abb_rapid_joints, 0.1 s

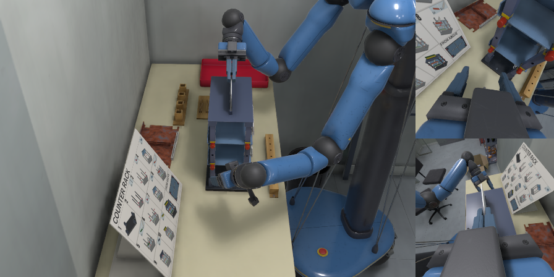R joints -13 29 118 54 -109 -32, 510 57 397, 12 82 -57, 99 -14 0, 6. L joints 30 22 87 51 -108 -80, 559 298 168, 28 -70 -66, -93 -38 1, 70. Torso joints 671. Base. Camera 717 1419 1246, -7 -77 -63, -100 10 0
T_ROB_R: MoveAbsJ [-12.6,29.4,117.7,54.3,-108.5,-32.1], vmax, fine, tool0;
T_ROB_R: g_MoveTo 5.9;
T_ROB_L: MoveAbsJ [29.7,21.6,86.6,51.4,-107.9,-80.2], vmax, fine, tool0;
T_ROB_L: g_MoveTo 70.4;
Set_torso [671.5];
Set_base [0.0,0.0,0.0];

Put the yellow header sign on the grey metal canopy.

T_ROB_R: MoveAbsJ [-12.6,29.7,117.8,54.4,-108.7,-31.8], vmax, fine, tool0;
T_ROB_R: g_MoveTo 8.0;
